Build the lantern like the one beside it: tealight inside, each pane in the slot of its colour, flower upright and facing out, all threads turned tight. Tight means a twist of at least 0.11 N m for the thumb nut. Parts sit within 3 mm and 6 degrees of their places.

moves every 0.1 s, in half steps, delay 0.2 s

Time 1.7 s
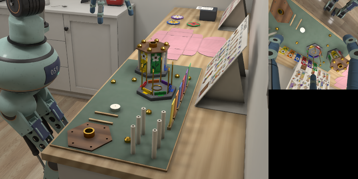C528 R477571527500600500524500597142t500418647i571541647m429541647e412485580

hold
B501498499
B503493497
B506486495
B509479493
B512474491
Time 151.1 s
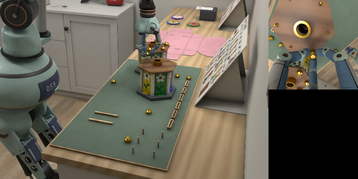C528 R513617555500600500402500520016t500483646i514508646m486508646e447498553

R500520500
R500518500500508500500
R500512500500550500500
R500506500500594500500
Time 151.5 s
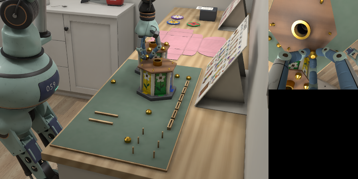C528 R513621555500600500402500519016t500483646i514508646m486508646e449499553

R500502500500614500500
R500502500500620500500
R500502500500620500500
R500502500500620500500
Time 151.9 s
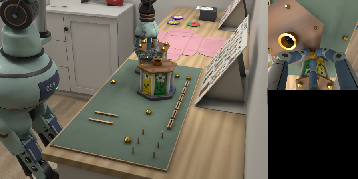C528 R513622555500600500436500577016t500483646i514507646m486508646e449499553

R500502500500620500500
R500502500500622500500
R500502500500622500500
R499502498500622500500
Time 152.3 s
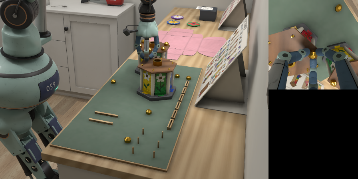C528 R513622555500600500519500598016t500483646i514507646m486508646e449499553

R499502498500622500500
R499502498500620500500
R499502498500620500500
R499502498500620500500
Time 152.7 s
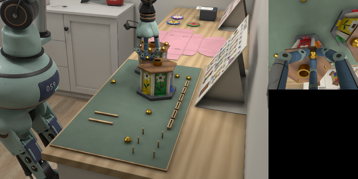C528 R513622555500600499589500545016t500483646i514507646m486508646e449499553

R499502498500620500500
R497502499502620499500
R497502499502620499500t500509496m509492494
R497502499501622502500
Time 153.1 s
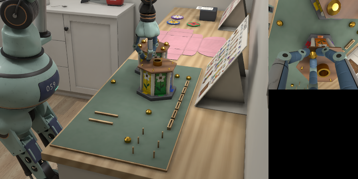C528 R513622555500600499591500459016t500483646i514507646m486508646e450500553

R498502501501620502500
R498502501500620500500
R497502499500622500500
R498502501500620500500
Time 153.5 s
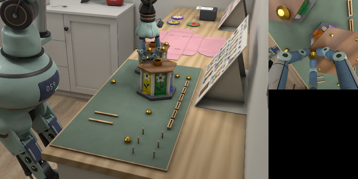C528 R513622554500600500525500403016t500483646i514507646m486508646e450500553

R498502501500618500500m508493495
R498502501500620500500
R498502501500620500500
R498502501500612500500
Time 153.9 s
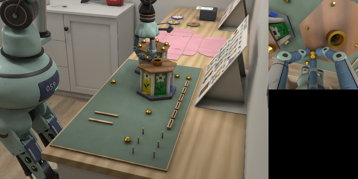C528 R513622554500600500440500420016t500483646i514507646m487507645e449499553

R498502501500570500500
hold
R500502500501504502500
hold
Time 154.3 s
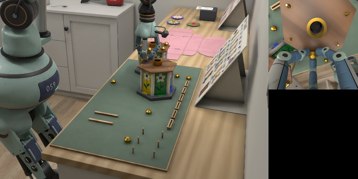C528 R513622555500600499404500472016t500483646i514507646m487507645e449499553

hold
R500496500t500507497i492496496m506495497
R500492500t500503499i497499499m502498499
Rt500499500i501500500m499500500
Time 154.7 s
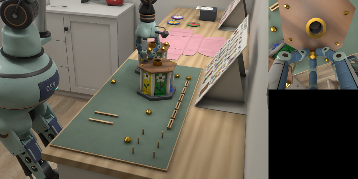C528 R513622555499600500404499473016t500483646i514507646m486507645e450500553

R500494500500492500500t500497500i503501500m498501500
R500496500500450500500
R503498501500406500500
R503500501502386499500i502502500m498501500
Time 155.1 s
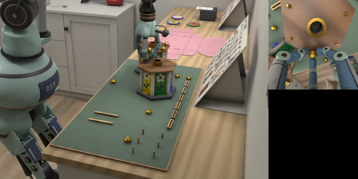C528 R513621555499600500406499466021t500480646i516508646m484508646e449499553

R501500502502380499500m498502500
R500500500500380500500t500499500
R500500500499378498500i501501500m498502500
R500502500500380500500i501501500
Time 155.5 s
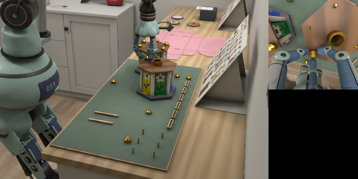C528 R513621555499600500474500404025t500479646i518510646m482510646e449499553

R500502500500382500500
R500500500500380500500
R500500500500380500500
R500500500500378500500
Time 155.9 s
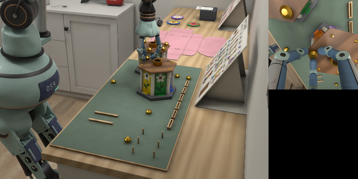C528 R513621555500600500549500413028t500478646i519510646m481511646e449499553

R500500500500380500500
R500500500500380500500
R500502500500380500500
R500502500500380500500
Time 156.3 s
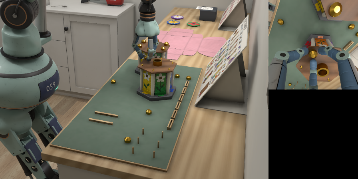C528 R513621555500600500599500485028t500478646i519511646m481511646e449499553

R500500500500378500500
R500500500500378500500
R500500500498380501500
R499500498498382501500
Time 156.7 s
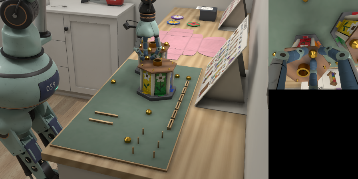C528 R513621555500600500573500568028t500478646i519511646m481511646e449499553

R500500500500382500500
R500500500500382500500
R500500500500380500500
R500500500500380500500
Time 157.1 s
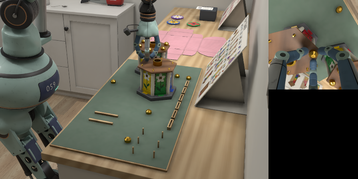C528 R513621555500600500493500600028t500478646i519511646m481511646e449499553

R500502500500380500500t500504500i496498500m503498500
R500502500500380500500
R500500500500388500500t500504500i496498500
R500500500500430500500t500504500i496498500m503498500
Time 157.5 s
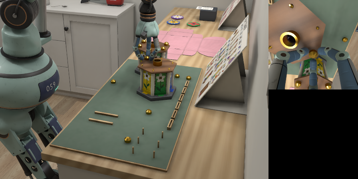C528 R513621555499600500418500557024t500480646i518510646m482510646e449499553

R500500500502474499500t500499500i496498500m503498500
Rt500499500i501500500m503498500
R498500501500500500500t500504499i496497498m503499499
Rt500508497i491495495m508496496
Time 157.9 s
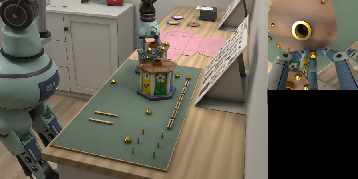C528 R513621555500600500402500518020t500482647i515509647m484509647e449499553

R500500500500508500500i490495495
R500500500500550500500
R500500500500596500500
R500500500500614500500t500507497m507495496
